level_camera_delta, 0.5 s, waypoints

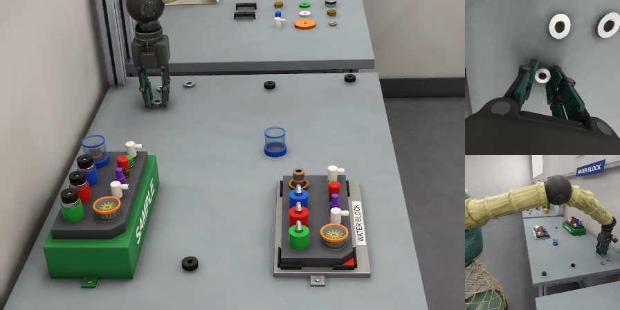R -226 801 1599, 0 100 -1, 100 0 -5, 27. Camera 1684, -3 52 85, 100 5 0

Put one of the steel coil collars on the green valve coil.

R587447323500500500496
